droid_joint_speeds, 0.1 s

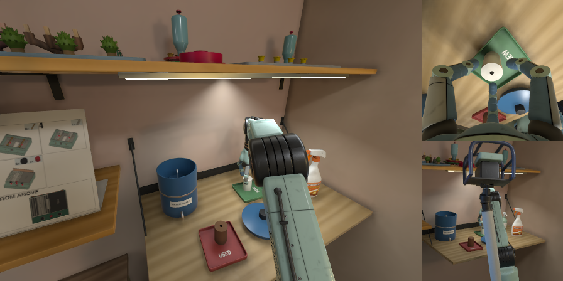R joints 57 27 67 12 79 135, 359 -463 67, 0 0 -100, -97 24 0, 57, tips 0 -36 146, 32 19 146, -31 19 147. Torso joints 28. Base. Head -50 22. Camera 81 139 510, 60 -71 -37, -77 -64 0

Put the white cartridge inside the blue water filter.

[-0.03, 0.03, 0.17, 0.01, -0.20, -0.02, 0.60, 0.000, 0.000, 0.000, 0.000, 0.000, 0.000, 0.000, 0.000, 0.000, 0.000, 0.000, 0.000, 0.00, 0.00, 0.00]
